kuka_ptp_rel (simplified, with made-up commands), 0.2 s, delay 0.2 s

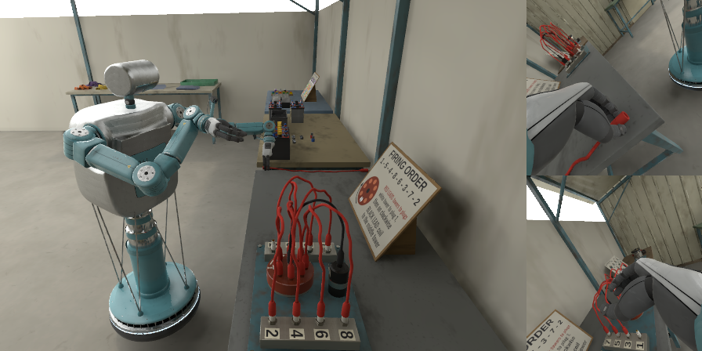R joints 79 -1 -56 102 -22 -111 129, 609 -21 394, 91 29 -28, 34 -93 12, 29, tips 15 25 124, 21 69 125, 4 68 125. L joints 26 61 1 58 93 -93 -92, 410 557 21, 0 0 -100, -41 91 0, 13, tips 16 -32 124, 20 -60 125, 4 -60 125. Torso joints 266. Base. Camera 1134 -890 699, -42 81 -41, 89 45 -2

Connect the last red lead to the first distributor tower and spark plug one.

R: PTP_REL {A1 0.00, A2 -0.01, A3 0.00, A4 -0.05, A5 0.01, A6 0.04, A7 0.01}
R: GRIP(29.1)
L: PTP_REL {A1 -12.99, A2 -0.91, A3 10.17, A4 15.99, A5 -0.46, A6 5.54, A7 14.55}
L: GRIP(0.0)
